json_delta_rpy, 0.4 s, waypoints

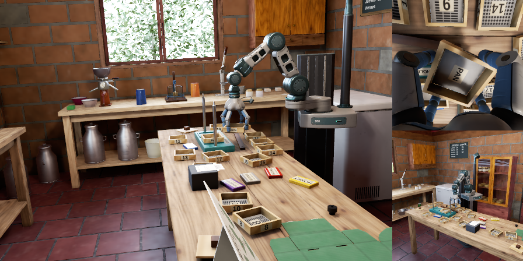R 278 -457 139, 0 0 -100, 92 -40 0, 115, tips 0 -67 157, 67 0 158, 0 68 158, -67 0 157. Base. Camera 2193 -226 567, -95 -22 -22, -22 97 -5

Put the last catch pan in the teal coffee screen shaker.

{"arm": {"position": {"x": 0.2, "y": 1.1, "z": -0.6}, "rotation": {"roll": -0.1, "pitch": 0.1, "yaw": 0.0}, "grip": 0.63, "thumb": {"thumb_x": 0.0, "thumb_y": 16.2, "thumb_z": -0.1}, "index": {"index_x": -25.0, "index_y": 2.0, "index_z": -2.0}, "middle": {"middle_x": 0.0, "middle_y": -25.4, "middle_z": -1.2}, "ring": {"ring_x": 26.0, "ring_y": 2.0, "ring_z": -2.0}}, "base": {"forward": -53.9, "left": 1.9, "turn_left": -4.2}}
